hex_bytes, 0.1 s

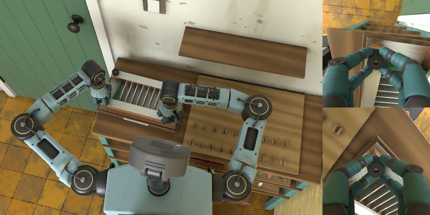R 2 1321 583, 0 100 0, -87 0 -49, 9, tips 19 -13 131, 19 13 131, -19 13 132, -19 -13 131. L -279 1321 669, 0 100 0, 16 0 99, 10, tips 19 12 131, 19 -14 131, -19 -14 131, -19 14 131. Base. Camera 1409, -3 90 43, 100 3 0

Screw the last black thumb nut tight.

7FB8057FE7E3806AAEFFF80083C7E68007B17D88007AE7CE80084D7D88087FB7F8804804AA3F608017EC7F680080D7F48007F77F38008097F3800800800
